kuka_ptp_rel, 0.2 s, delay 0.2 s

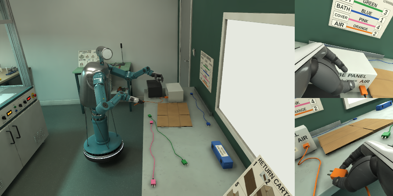R joints 18 58 -43 141 -18 -73 144, 482 -231 36, 68 49 -54, 59 -81 0, 10, tips 16 29 125, 16 64 125, 7 46 62. L joints 72 6 -43 76 39 -52 75, 692 -73 181, 11 -84 -53, -99 -13 0, 12, tips 15 -27 124, 15 -67 126, 7 -43 74. Torso joints 203. Base. Camera 404 -2093 867, 7 92 -39, 99 -9 -5

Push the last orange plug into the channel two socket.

R: PTP_REL {A1 -0.04, A2 0.08, A3 0.04, A4 -0.03, A5 0.02, A6 0.09, A7 0.08}
R: GRIP(0.0)
L: PTP_REL {A1 0.03, A2 -0.06, A3 -0.03, A4 -0.07, A5 -0.04, A6 0.00, A7 0.01}
L: GRIP(12.0)
SET_base({forward -4.8, left 63.8, turn_left -3.32})
